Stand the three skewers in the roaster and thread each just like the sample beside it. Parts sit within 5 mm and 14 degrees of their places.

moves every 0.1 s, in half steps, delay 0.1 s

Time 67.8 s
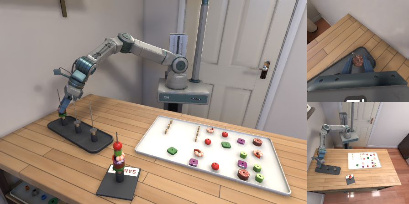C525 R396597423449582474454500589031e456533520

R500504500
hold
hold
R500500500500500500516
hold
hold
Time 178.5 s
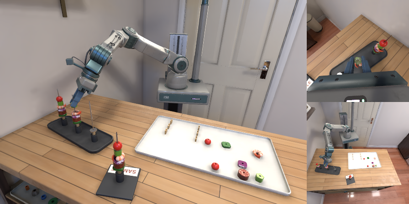C525 R418583409449582474455500589021e463525510

hold
R500504500
hold
hold
R500500500500500500514
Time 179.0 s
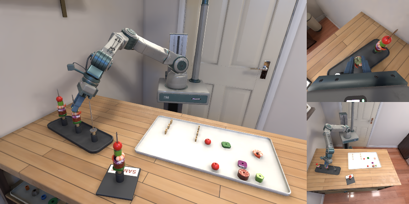C525 R418587409449582474454500589021e462526510

hold
hold
hold
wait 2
R511498505
R527496509
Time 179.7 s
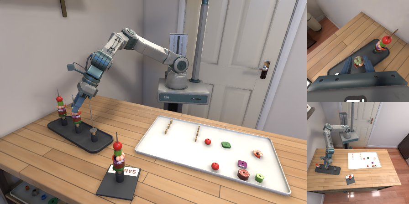C525 R418588409449582474454500589035e462526510

R554494514e506476517
R578496515e510470517
R600500510500496500500e516466512
R611504502500492500500e519468504
R616508492500480500500e514476502
